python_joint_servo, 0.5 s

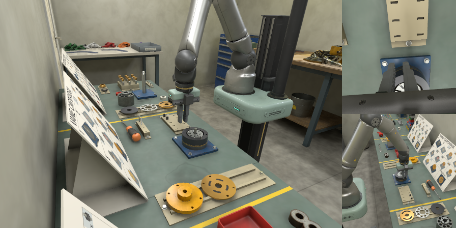R joints 3 29 27 122 -23 34 -49, 442 143 79, 0 0 -100, -100 1 0, 13. Torso joints 516. Base. Camera 816 794 447, -40 -81 -42, -90 44 2
arm.servo_j([0.053, 0.509, 0.468, 2.123, -0.409, 0.593, -0.857])
arm.gripper.move(0.013)
torso.move(0.516)
base.move(0.000, 0.000, 0.000)

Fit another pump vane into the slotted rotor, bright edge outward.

arm.servo_j([0.055, 0.439, 0.232, 2.189, -0.198, 0.530, -0.307])
